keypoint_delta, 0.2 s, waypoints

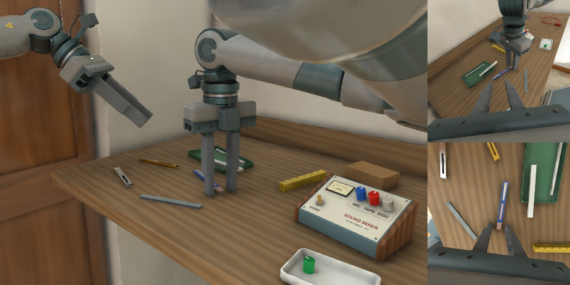R 12 278 646, 0 100 0, 90 0 44, 36. L -149 159 730, 74 67 -5, -7 0 -100, 35. Camera 292, 0 28 96, 100 0 0

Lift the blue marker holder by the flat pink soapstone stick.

R499505501
